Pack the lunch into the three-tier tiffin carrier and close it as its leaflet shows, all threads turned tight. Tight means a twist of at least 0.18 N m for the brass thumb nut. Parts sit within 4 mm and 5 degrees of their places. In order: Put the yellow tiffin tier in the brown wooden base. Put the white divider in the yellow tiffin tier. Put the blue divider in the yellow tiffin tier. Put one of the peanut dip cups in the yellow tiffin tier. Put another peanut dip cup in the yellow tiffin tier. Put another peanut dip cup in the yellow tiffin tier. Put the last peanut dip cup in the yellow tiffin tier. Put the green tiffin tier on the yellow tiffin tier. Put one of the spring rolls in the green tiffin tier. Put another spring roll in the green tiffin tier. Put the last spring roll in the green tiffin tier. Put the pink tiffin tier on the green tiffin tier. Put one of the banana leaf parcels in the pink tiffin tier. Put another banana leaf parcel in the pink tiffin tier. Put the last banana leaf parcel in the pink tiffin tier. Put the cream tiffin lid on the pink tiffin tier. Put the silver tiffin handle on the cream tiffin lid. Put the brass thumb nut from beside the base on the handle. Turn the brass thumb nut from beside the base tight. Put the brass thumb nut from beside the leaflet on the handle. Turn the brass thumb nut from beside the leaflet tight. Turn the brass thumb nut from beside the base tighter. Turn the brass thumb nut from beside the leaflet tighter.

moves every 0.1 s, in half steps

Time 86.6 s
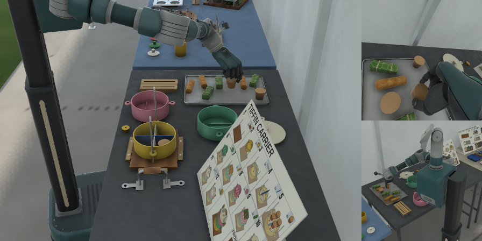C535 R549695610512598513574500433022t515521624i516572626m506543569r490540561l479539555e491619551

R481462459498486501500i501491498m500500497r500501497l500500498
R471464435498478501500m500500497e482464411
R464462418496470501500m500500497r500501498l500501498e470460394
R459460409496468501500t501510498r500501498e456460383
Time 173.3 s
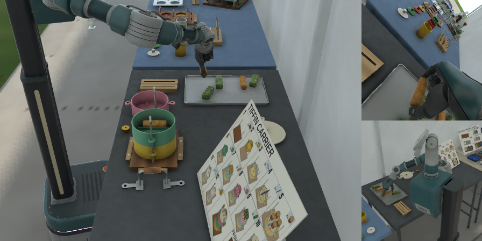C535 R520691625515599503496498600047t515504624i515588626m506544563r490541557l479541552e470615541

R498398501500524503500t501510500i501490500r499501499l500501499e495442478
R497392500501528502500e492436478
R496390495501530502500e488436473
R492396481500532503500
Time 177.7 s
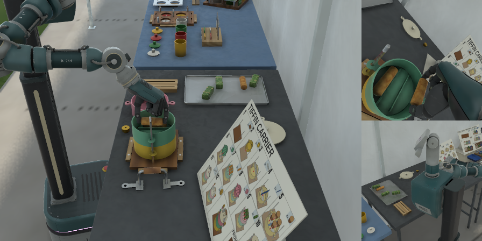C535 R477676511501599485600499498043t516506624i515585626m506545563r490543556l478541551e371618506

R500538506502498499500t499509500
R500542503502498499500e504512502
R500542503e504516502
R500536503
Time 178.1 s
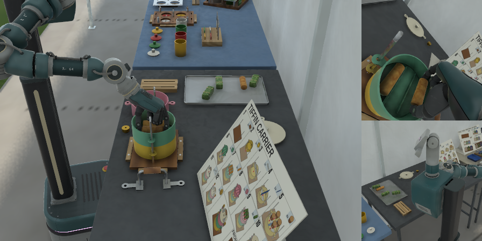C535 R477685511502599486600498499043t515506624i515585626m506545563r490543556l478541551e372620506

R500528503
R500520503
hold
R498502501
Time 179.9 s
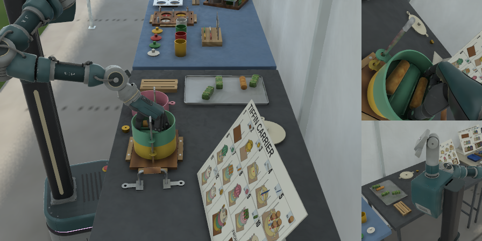C535 R477690511502599486600498499059t515497625i515597626m506544572r490541564l479539558e373621506

R499484511i501501499r500500502
R499472511t500499500r500500502l500500501
R502460509r500500501e497492500
R501450504t500501500e494490500
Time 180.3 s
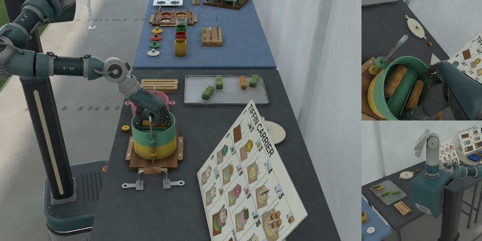C535 R477683513502599486600498499061t515495625i516598625m506544574r490540566l479539559e372620506

R502442506501496502500e500486497
R513446515504488505500
R530454529505480506500
R551472548506472508500
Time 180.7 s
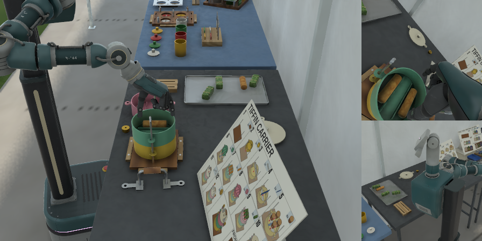C535 R481672517501599488599501510060t515496625i516598625m506544574r490540566l479539559e375616504

R567486561508468509500
R575494570511466509500e604478480
R575498573511466509500e607478487
R571496568509468508500e607476496
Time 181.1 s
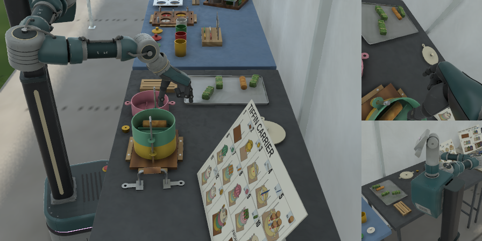C535 R497671532495600495593506535060t515496625i516598625m506544574r490540566l479539559e397610500

R563498562510472505500
R546498548507478502500
R527500532504486502500
R511498517503494500500
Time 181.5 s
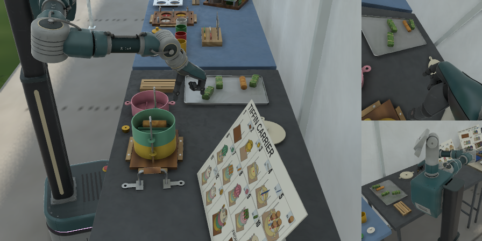C535 R506671541493600498587507548060t515496625i516598625m506544574r490540566l479539559e413605501

hold
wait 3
R497498503
hold
R496498501
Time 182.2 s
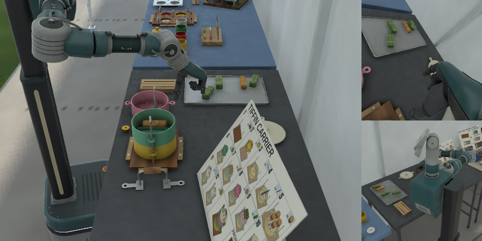C535 R506671541494600499587506548060t515496625i516598625m506544574r490540566l479539559e414605501

hold
hold
R497498503
B500498504
B501492514
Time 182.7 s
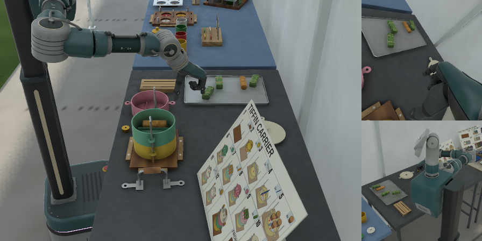C535 R506671541494600499587506548060t515496625i516598625m506544574r490540566l479539559e414605501

B502484528
B503475543
B504468555
B505464564
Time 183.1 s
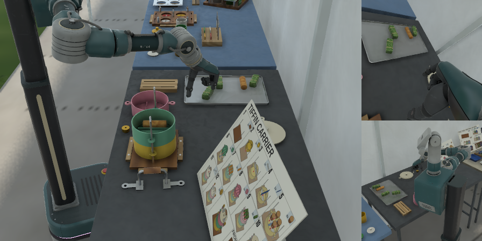C535 R518671548494600498581506558060t515496625i516598625m506544574r490540566l479539559e431605498

B506461570
B507459573
B507459573
B506462569
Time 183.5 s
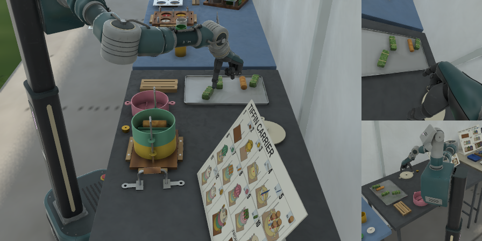C535 R538671565494600497567506574060t515496625i516598625m506544574r490540566l479539559e464605497

B505466562
B504471552
B503478540
B502486526
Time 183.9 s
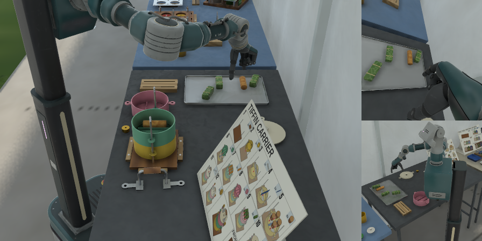C535 R551671580495600496554506584060t515496625i516598625m506544574r490540566l479539559e488605501

B500494512
hold
hold
hold
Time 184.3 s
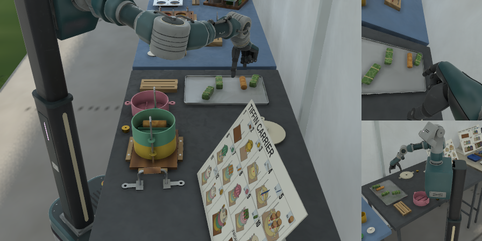C535 R551671583495600496552506585060t515496625i516598625m506544574r490540566l479539559e491605502

hold
hold
hold
hold
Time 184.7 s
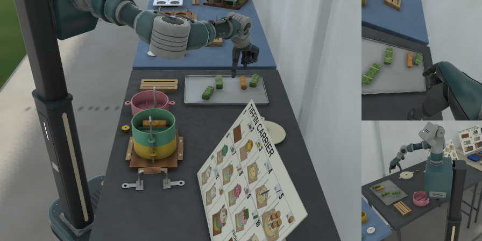C535 R552671582495600496552506585060t515496625i516598625m506544574r490540566l479539559e491605502

R500506513501496502500t500498500i500501501
R506516529503490503500t500495499i500505500
R511530551504480505500
R516538568505474506500
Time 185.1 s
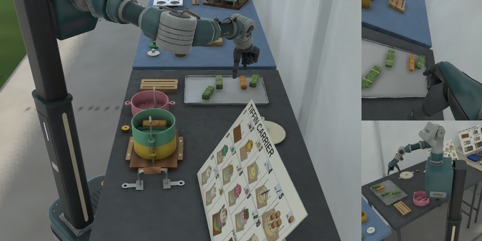C535 R553675588493600497545506589066t515492624i515602625m506544574r490540566l479539559e497602507

R519544578506472508500
R520546583508470509500
R520548583508470509500
R520546583509470508500
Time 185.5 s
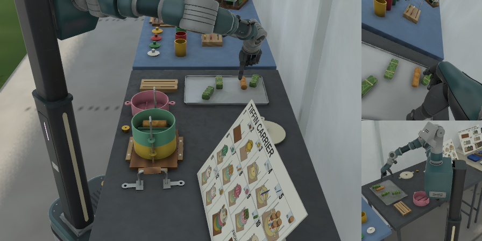C535 R558685606486599499524504597067t515491624i516603625m506544574r490540566l479539559e512600528

R516544578511472507500e539552595
R513540571510474505500e527560587
R508530553507480505500e514552569
R506518535504488502500e508544546
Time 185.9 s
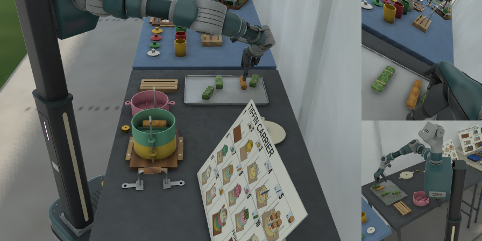C535 R562694621482598502506499600067t515491624i516603625m506544574r490540566l479539559e518610547

R500508516503494500500e501524523
Re501510510
hold
R497498500
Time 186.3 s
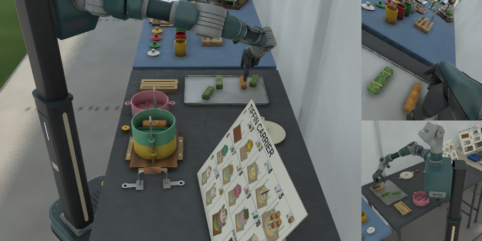C535 R562695623481598503503498600067t515491624i516603625m506544574r490540566l479539559e519613549

hold
hold
R499510498
R499524496499502498500
R499536496e495532510
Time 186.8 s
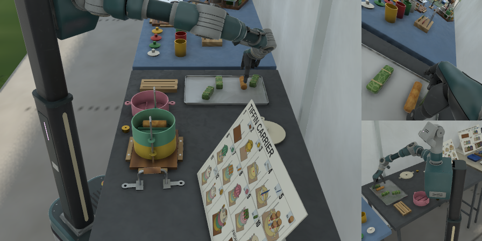C535 R563698622482598502504498600067t515491624i516603625m506544574r490540566l479539559e519614550

R497538497
R496536498
R497526500
R497514500
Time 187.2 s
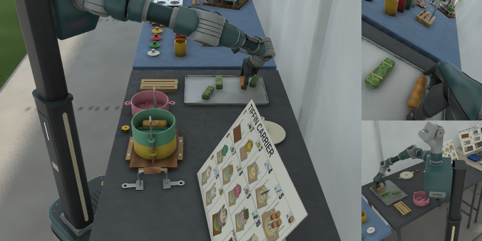C535 R563706622482598502504498600067t515491624i516603625m506544574r490540566l479539559e518620552

hold
hold
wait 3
R497496500
hold
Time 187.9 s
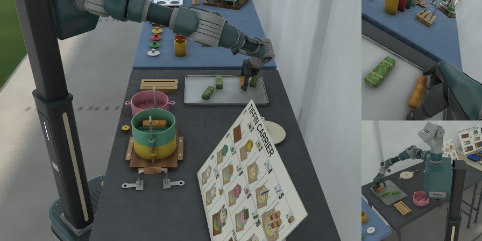C535 R563706622482598502504498600067t515491624i516603625m506544574r490540566l479539559e518621552

hold
hold
Rt500508501i500495501
hold
Ri500495500
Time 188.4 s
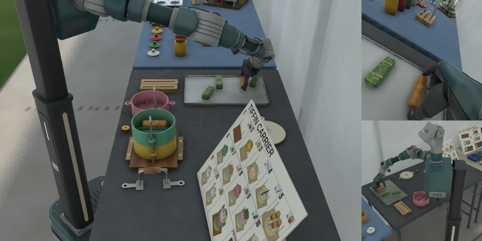C535 R563706622482598502504498600058t515498625i516598626m506544574r490540566l479539559e518620552

Rt500504500i500496500
Rt500503500i500496500
Rt500504500i500495500
Rt500501500i500499500
Rt500505501i500495501m500500499r500500499
Rt500510501i500491502m500500497r500500497l501500497
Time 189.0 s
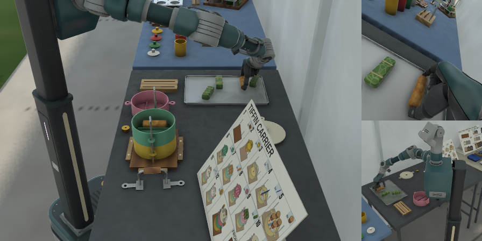C535 R563706622482598502504498600053t515501625i516594626m506544573r490540566l479539559e518620552

Rt500509501
Ri500491501m500500497r500500497
Rt500508500m500500497r500500497l501500498
Rm500500497l500500498
Rm500500497r500500497l500500498
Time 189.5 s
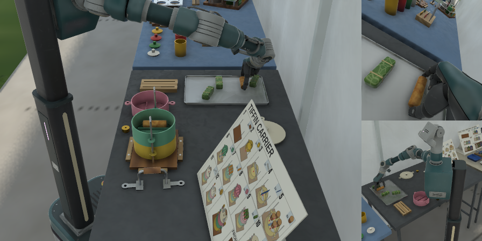C535 R563706622482598502504498600050t515503625i515592626m506544569r490540561l479539555e518620552

R497490500t501508500m500500497r500500497l500500498
R497476500
R497464500t500508500i500492500m500500497r500501497l500501498
R496458501499502498500
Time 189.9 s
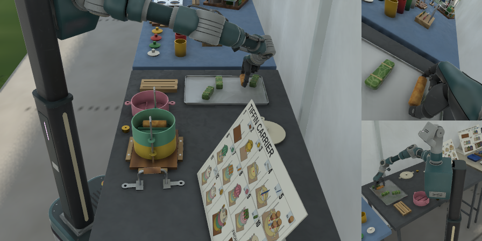C535 R563702622482598502504498600048t516504625i515591626m506544566r490540558l479540553e518618550

R494458487499510498500
R489462462500518497500t500509500i500492500m500501498r500501499l500501499
R486470431500526497500
R481482406499530498500
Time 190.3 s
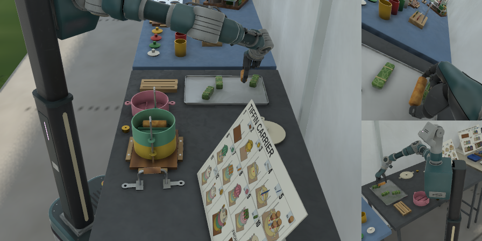C535 R562695614484599504516499599047t515505625i515590626m506545563r490542557l478541552e515612537

R477492396500532500500t501509500i501491500r499501499l500501499
R476496394502534499500
R479496398500532497500
R478496400499530498500
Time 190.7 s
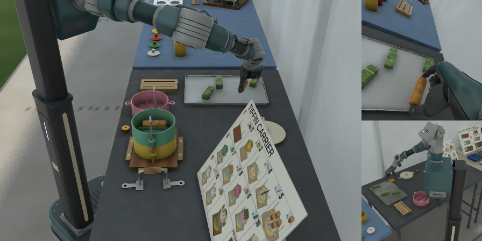C535 R558694591487599508540498592046t515506625i516588626m506545563r490542556l478542551e505606517

R480498417498524501500t500510500i500492500r500501500
R485498442500518500500
R491498468500510500500
R496498485
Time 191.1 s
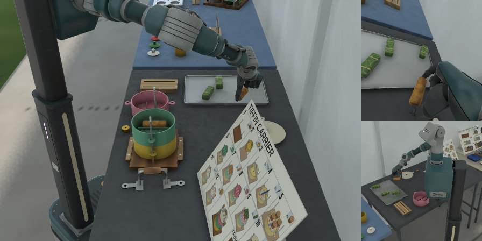C535 R555693578488599510552498585045t515507625i515588626m506545563r490543556l478542551e498602508

hold
hold
hold
Ri500491500 B500503496
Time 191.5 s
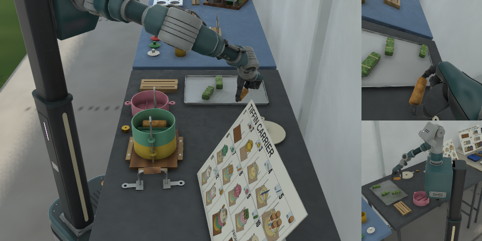C535 R555694578487599510552498585044t515507625i515588626m506545563r490543556l478542551e497602508

B501511486
B502522472
B504533457
B506542445
